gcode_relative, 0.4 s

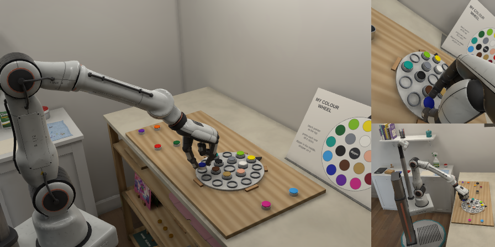R 508 -228 78, -1 -1 -100, 81 -59 0, 11, tips 21 43 176, 22 89 178, 10 62 92, -14 58 82, -31 58 74. Base. Camera -442 -905 805, 71 55 -44, 58 -81 -7

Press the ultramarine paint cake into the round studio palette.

G91 G1 X19.7 Y13.5 Z-10.2 A0.0 B0.0 C0.0 S0.0
M100 (middle) 0.2 2.3 -2.0
M100 (ring) -0.4 2.0 -2.0
M100 (little) -0.3 0.6 -1.1
